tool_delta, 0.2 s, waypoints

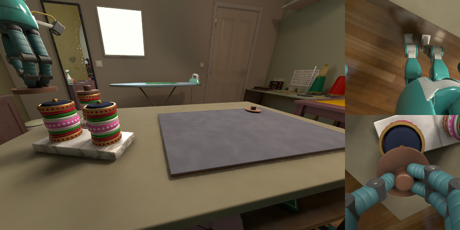R -311 13 268, -1 100 -2, 93 1 -37, 14, tips 0 -16 145, 12 13 146, -12 16 147. L -274 -110 -8, 0 100 0, 83 0 56, 126, tips 0 75 145, 12 -74 147, -12 -74 147. Base. Head -34 20. Camera 194, 0 34 94, 100 0 0

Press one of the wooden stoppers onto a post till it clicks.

R521499509500500500486t500505498i500496498m500496499 L500500500 E501500
